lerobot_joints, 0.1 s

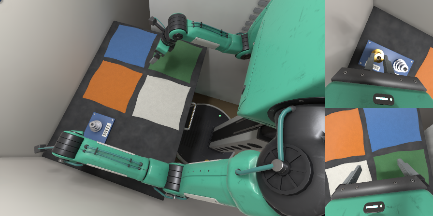R joints -2 10 -21 122 0 -92 23, 476 -165 949, 43 1 -90, 1 -100 -1, 110. L joints 15 13 3 93 7 -87 15, 627 383 926, 36 11 -92, 30 -96 1, 26. Torso joints 828. Base. Camera 276 290 1606, 10 -28 -96, -94 -35 0
{"right_j1.pos": -1.9, "right_j2.pos": 10.3, "right_j3.pos": -21.0, "right_j4.pos": 122.0, "right_j5.pos": -0.4, "right_j6.pos": -92.3, "right_j7.pos": 23.1, "right_grip.pos": 100, "left_j1.pos": 15.4, "left_j2.pos": 13.3, "left_j3.pos": 2.7, "left_j4.pos": 93.2, "left_j5.pos": 7.4, "left_j6.pos": -87.3, "left_j7.pos": 14.5, "left_grip.pos": 24, "t1.pos": 827.5, "forward.pos": 0.0, "left.pos": 0.0, "turn_left.pos": 0.0}

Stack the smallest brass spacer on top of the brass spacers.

{"right_j1.pos": -2.0, "right_j2.pos": 10.3, "right_j3.pos": -21.0, "right_j4.pos": 122.0, "right_j5.pos": -0.4, "right_j6.pos": -92.3, "right_j7.pos": 23.1, "right_grip.pos": 100, "left_j1.pos": 15.3, "left_j2.pos": 13.2, "left_j3.pos": 2.6, "left_j4.pos": 92.9, "left_j5.pos": 7.3, "left_j6.pos": -86.8, "left_j7.pos": 14.5, "left_grip.pos": 0, "t1.pos": 827.5, "forward.pos": 0.0, "left.pos": 0.0, "turn_left.pos": 0.0}
